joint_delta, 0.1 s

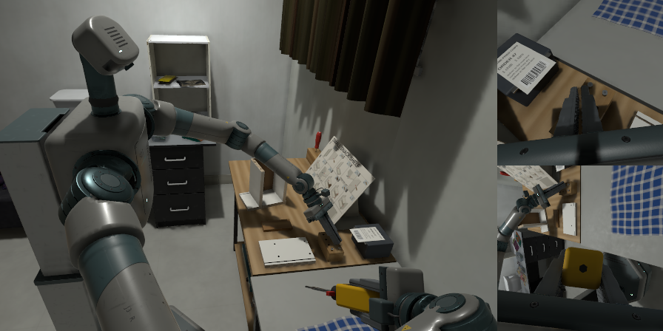R joints 57 65 -35 86 -61 98 -148, 569 -408 394, 0 72 -69, -15 -69 -71, 42. L joints 66 28 -93 69 -97 24 -12, 795 72 67, 46 -54 -71, -77 -64 0, 6. Torso joints 756. Base. Camera 272 -763 909, 16 85 -50, 99 -16 4

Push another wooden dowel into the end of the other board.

R500500500500501500500490 L516511498527482512532494 B500500500
